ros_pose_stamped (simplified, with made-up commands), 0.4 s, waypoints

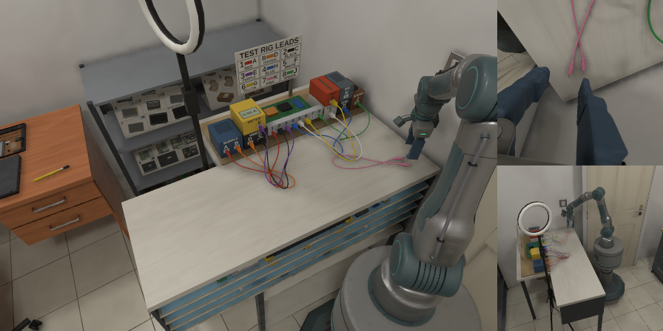R 376 -344 110, 10 -18 -98, 76 -62 19, 50. Base. Camera -95 472 873, 63 -27 -73, -45 -89 -6
pose: {position: {x: 0.3760, y: -0.3444, z: 0.1103}, orientation: {x: 0.901, y: 0.421, z: 0.009, w: 0.103}}
gripper: {position: 0.0497}
base: {forward: 0.0000, left: 0.0000, turn_left: 0.000}

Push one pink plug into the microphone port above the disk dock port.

pose: {position: {x: 0.3768, y: -0.3447, z: 0.0666}, orientation: {x: 0.900, y: 0.423, z: 0.007, w: 0.104}}
